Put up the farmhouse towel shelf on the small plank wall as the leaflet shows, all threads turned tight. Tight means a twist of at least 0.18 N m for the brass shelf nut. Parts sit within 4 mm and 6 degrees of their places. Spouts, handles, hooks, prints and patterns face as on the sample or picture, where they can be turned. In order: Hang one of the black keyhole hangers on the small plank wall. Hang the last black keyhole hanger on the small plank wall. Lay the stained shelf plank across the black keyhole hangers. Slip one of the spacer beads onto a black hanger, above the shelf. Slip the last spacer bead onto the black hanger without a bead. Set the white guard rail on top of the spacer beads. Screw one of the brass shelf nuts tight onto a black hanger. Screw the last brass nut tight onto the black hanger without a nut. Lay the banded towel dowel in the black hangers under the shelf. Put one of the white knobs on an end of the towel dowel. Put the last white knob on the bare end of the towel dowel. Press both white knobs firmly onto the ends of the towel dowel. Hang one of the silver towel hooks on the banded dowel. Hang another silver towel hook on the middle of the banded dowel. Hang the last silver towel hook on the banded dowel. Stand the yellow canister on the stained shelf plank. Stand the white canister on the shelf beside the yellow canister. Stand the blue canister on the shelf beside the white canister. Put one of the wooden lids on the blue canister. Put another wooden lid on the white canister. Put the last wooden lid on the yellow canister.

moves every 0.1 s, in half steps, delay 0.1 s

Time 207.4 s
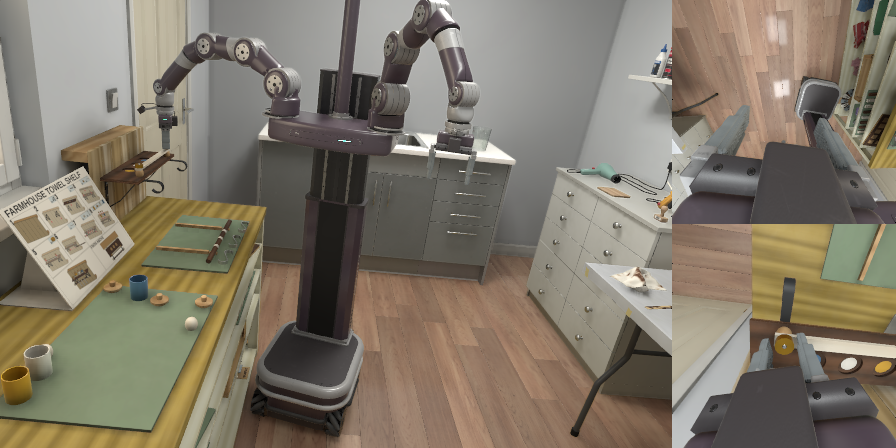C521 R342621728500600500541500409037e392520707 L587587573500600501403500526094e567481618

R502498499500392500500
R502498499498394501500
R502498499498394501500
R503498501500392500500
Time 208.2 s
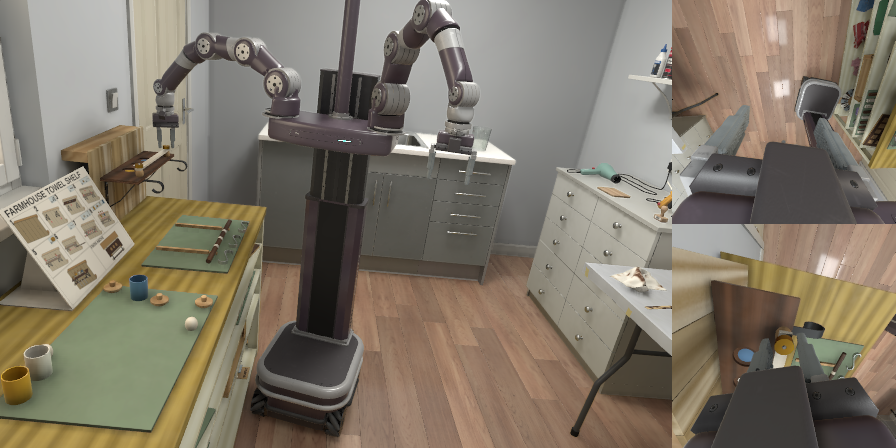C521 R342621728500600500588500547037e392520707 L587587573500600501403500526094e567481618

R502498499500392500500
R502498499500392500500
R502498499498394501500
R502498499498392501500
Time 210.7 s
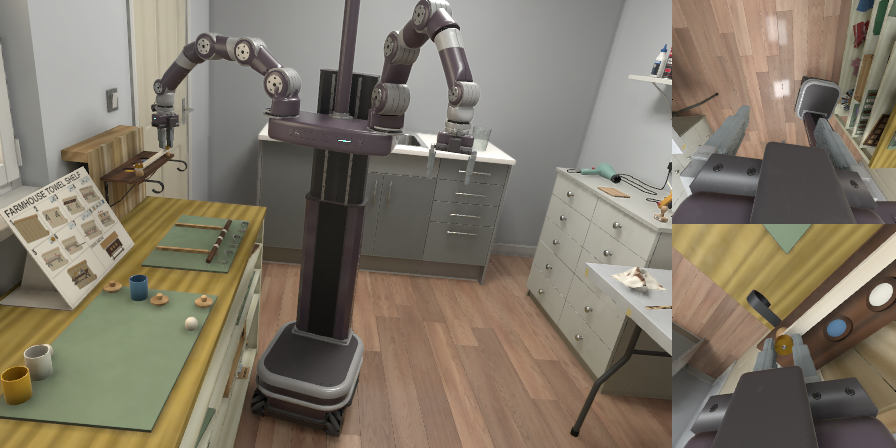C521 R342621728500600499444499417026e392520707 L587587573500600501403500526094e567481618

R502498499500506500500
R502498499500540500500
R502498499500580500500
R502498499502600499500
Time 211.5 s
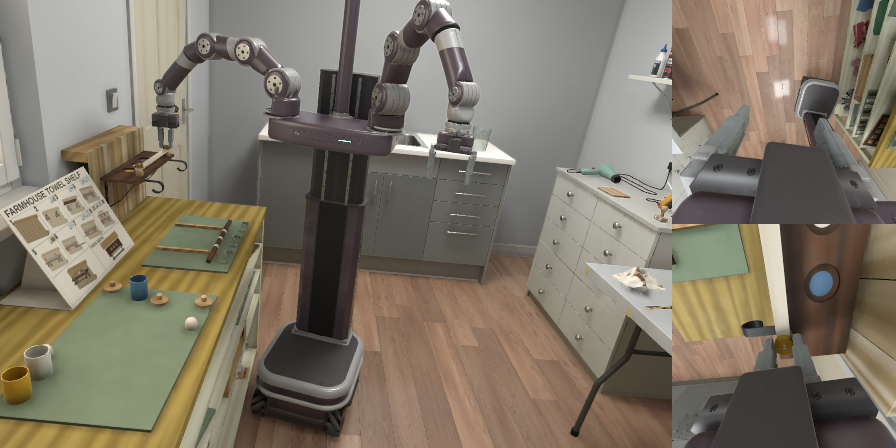C521 R342621728499600499400499502026e392520708 L587587573500600501403500526094e567481618

R502498499501602497500
R502498499499604498500
R502498499499604498500
R502498499500604500500
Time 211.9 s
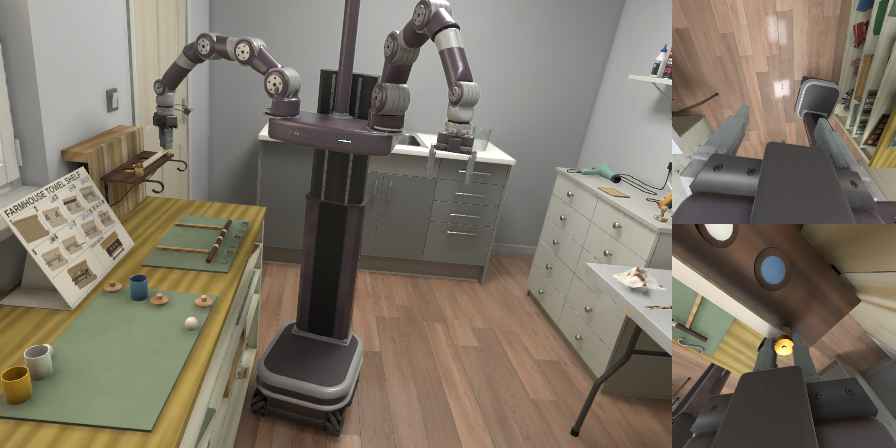C521 R342621728500600500431500572026e392520707 L587587573500600501403500526094e567481618

R502498499500604500500
R500498500500602500500
R500498500500604500500
R500498500500604500500
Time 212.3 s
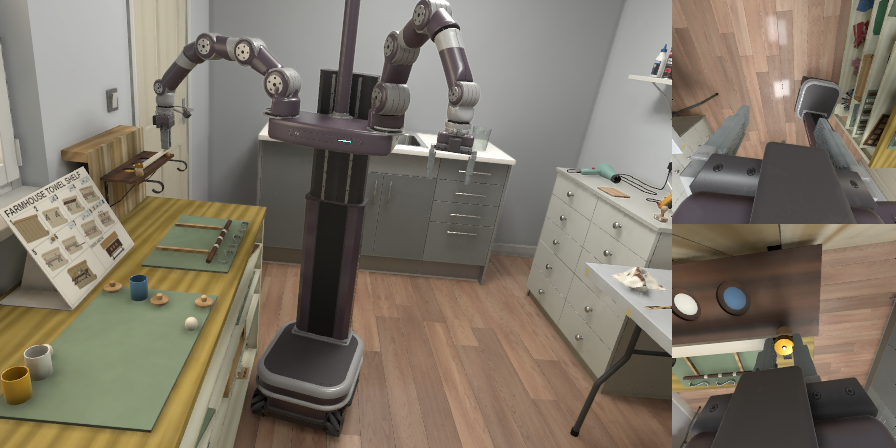C521 R342621728500600500502500600026e392520707 L587587573500600501403500526094e567481618

R500498500500602500500
R501498502500604500500
R503498501502604499500
R502498499501602497500
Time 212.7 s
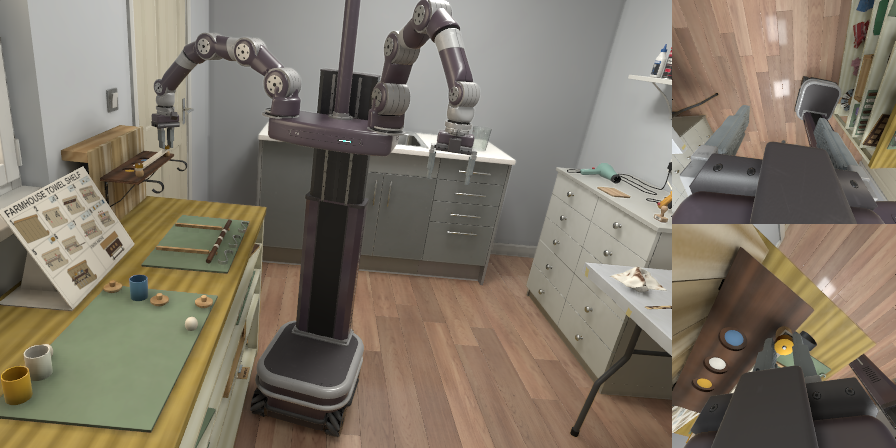C521 R342621728499600499573501569026e392520708 L587587573500600501403500526094e567481618

R502498499499604498500
R502498499500604500500
R502498499500602500500
R502498499501602497500
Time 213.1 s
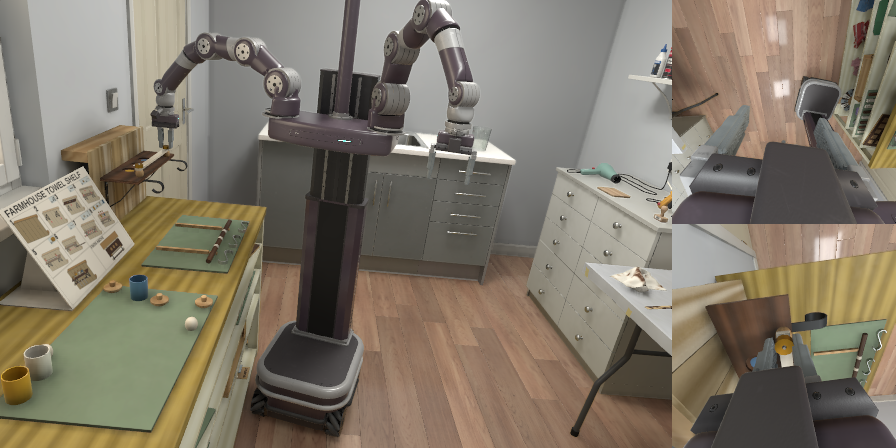C521 R342621728499600499600501497026e392520707 L587587573500600501403500526094e567481618

R502498499499604498500
R502498499499604498500
R502498499499604498500
R502496499500602500500
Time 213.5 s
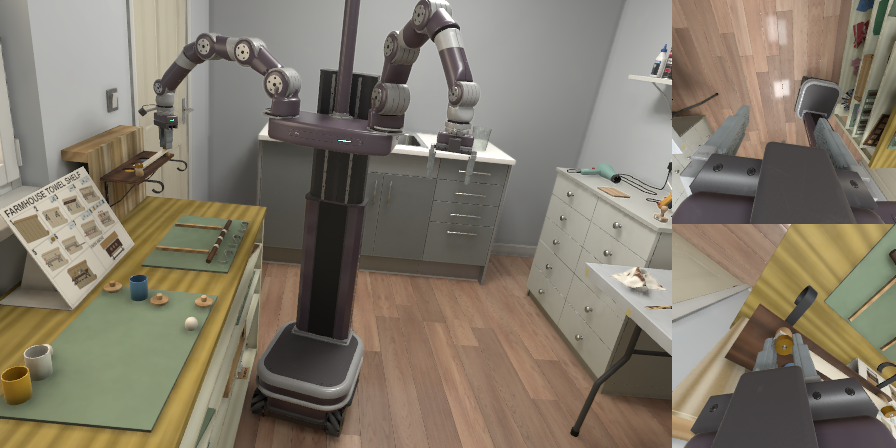C521 R342621728500600499568500427026e392521707 L587587573500600501403500526094e567481618

R502496499500602500500
R502496499500602500500
R502496499500600500500
R502496499500564500500
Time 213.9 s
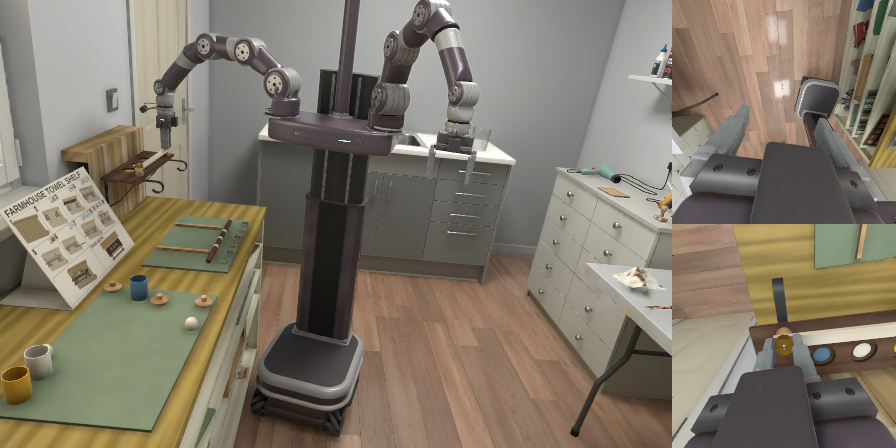C521 R342621728499600499497499400026e392520708 L587587573500600501403500526094e567481619

R502496499500522500500
hold
hold
R502496499502500499510
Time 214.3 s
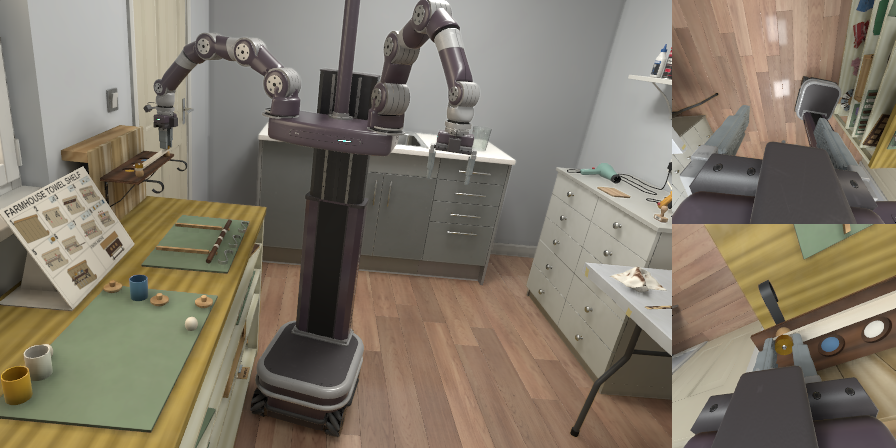C521 R342621728499600499478499402026e392520708 L587587573500600501403500526094e567481619

hold
hold
hold
R502500499498480501500
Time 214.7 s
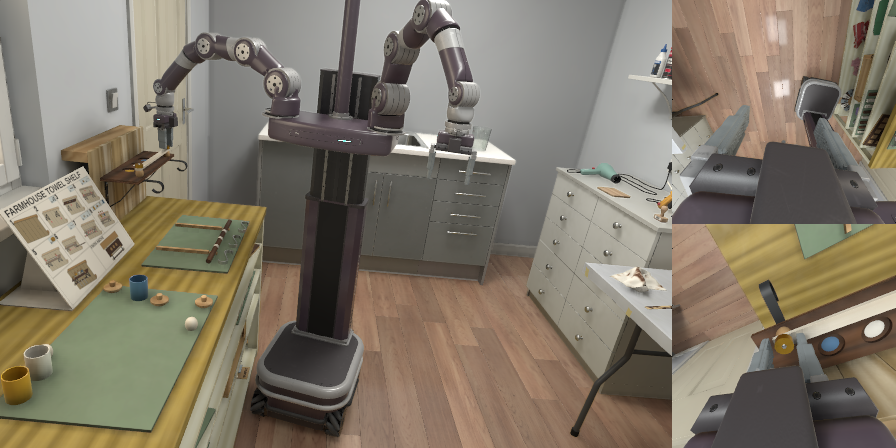C521 R342621728500600500478500402036e392520707 L587587573500600501403500526094e567481618

R502498499498440501500
R502498499500410500500
R504498499500400500500
R504498499500398500500
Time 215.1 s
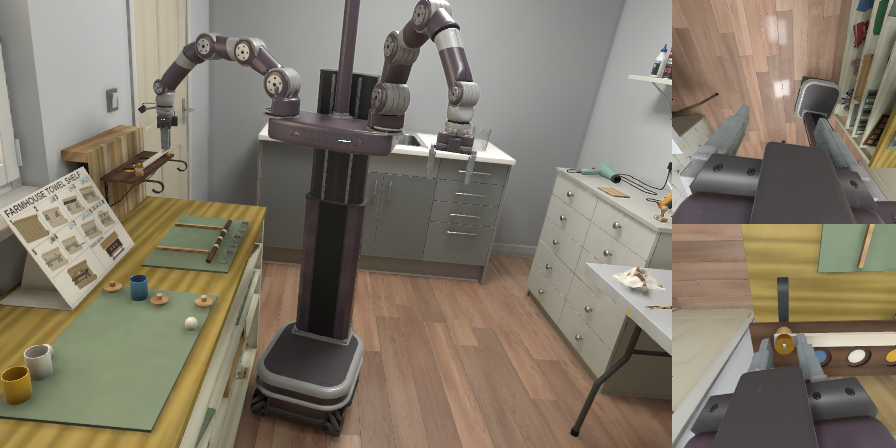C521 R342621728500600500527500404036e392520707 L587587573500600501403500526094e567481618

R502498499500398500500
R502498499500398500500
R502498499500398500500
R502498499500400500500
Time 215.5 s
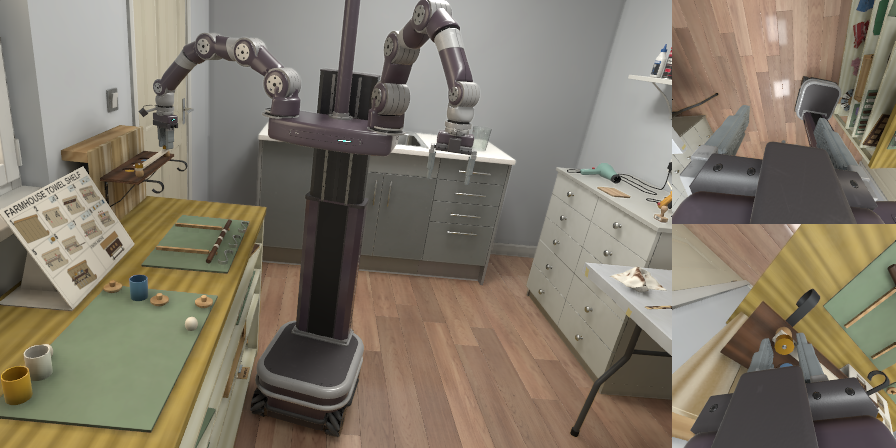C521 R342621728500600500587500450036e392521707 L587587573500600501403500526094e567481618

R502498499498398501500
R502498499498410501500
R503500501500438500500
R502500499500464500500
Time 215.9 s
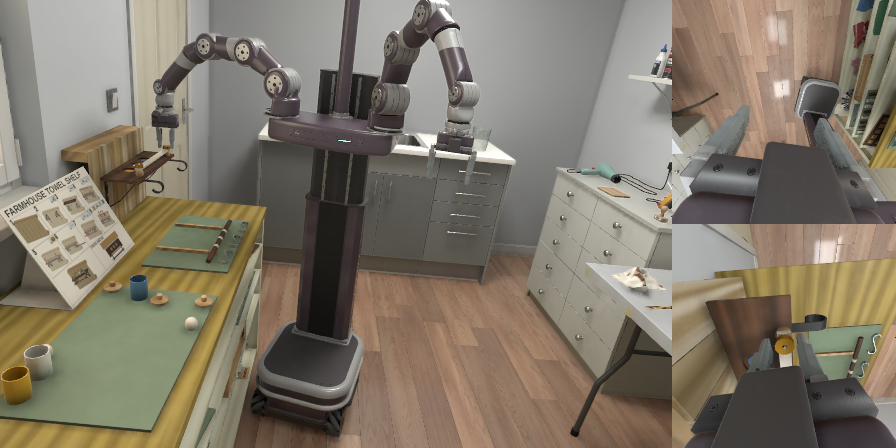C521 R342621728500600500598500518036e392521707 L587587573500600501403500526094e567481618

R502500499500486500500
R502498499
R502498499500500500500
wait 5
R502500499
hold
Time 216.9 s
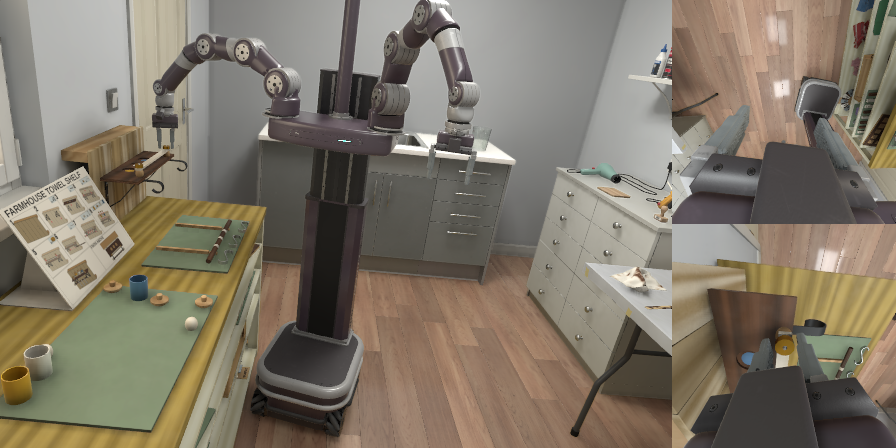C521 R342621728500600500596500528036e392521707 L587587573500600501403500526094e567481618

hold
hold
R503498501500500500483
hold
R502498499
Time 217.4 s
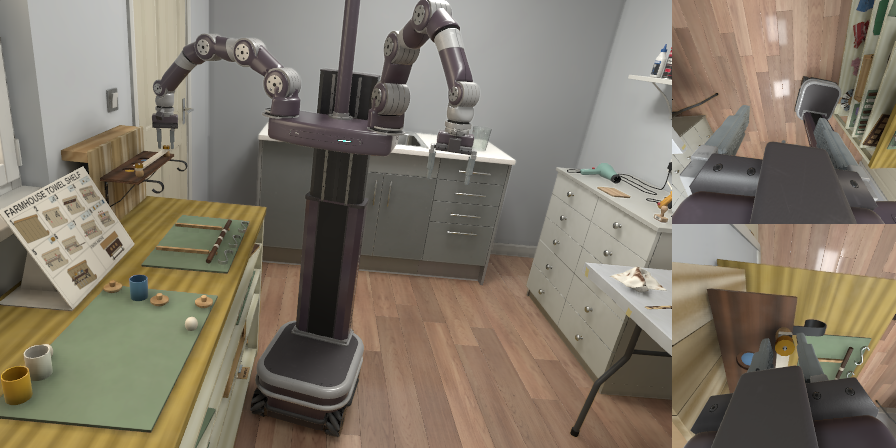C521 R342622728500600500596500528027e392521707 L587587573500600501403500526094e567481618

hold
R502498499501520502500
R502498499501564502500
R502498499500596500500
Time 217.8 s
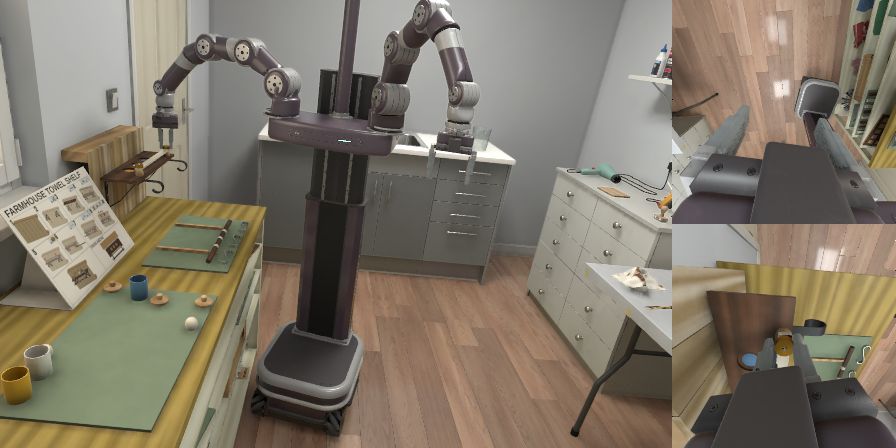C521 R342622728500600500597500522026e392521707 L587587573500600501403500526094e567481618

R502498499500606500500
R502498499500608500500
R502498499502608499500
R500496500501608497500
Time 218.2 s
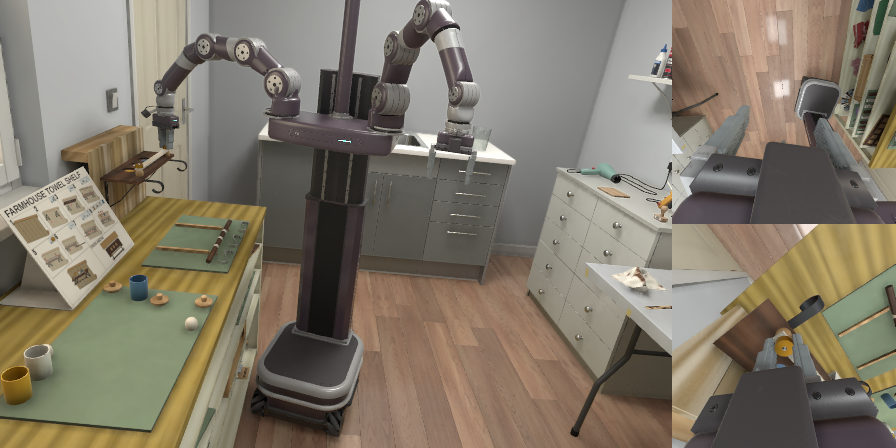C521 R342622728499600499585500448026e392521708 L587587573500600501403500526094e567481618

R500496500500608500500
R502498499500610500500
R502498499500608500500
R502498499502588499500
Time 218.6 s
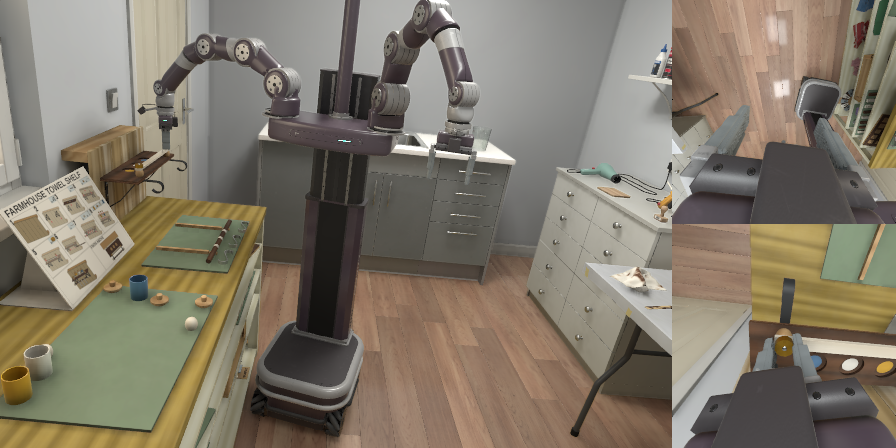C521 R342622728500600499520499402026e392521708 L587587573500600501403500526094e567481618

R502498499502546499500
hold
hold
R501496502500500500510
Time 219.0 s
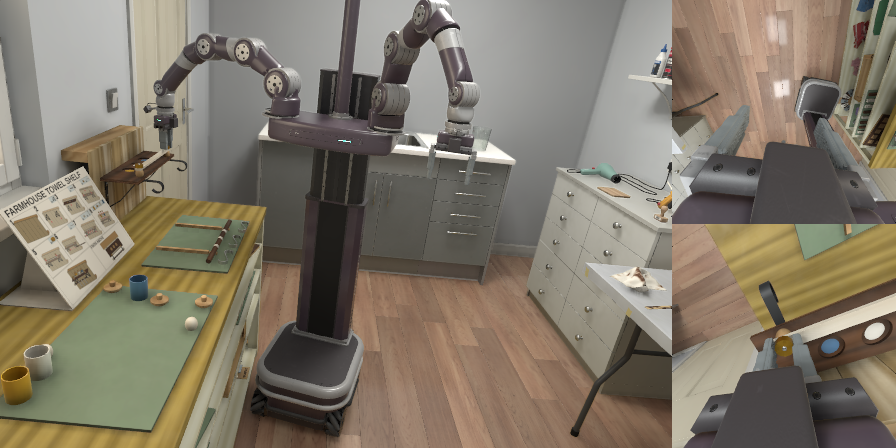C521 R342622728500600500479500402026e392521707 L587587573500600501403500526094e567481618

hold
R502498499
hold
R502498499500494500500
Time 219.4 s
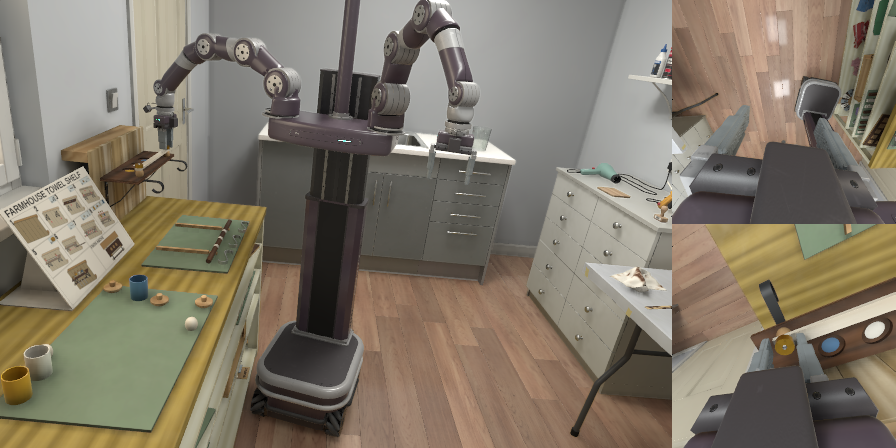C521 R342622728500600499479499402036e392521708 L587587573500600501403500526094e567481618

R502498499500458500500
R502498499500416500500
R502498499500396500500
R502498499500392500500
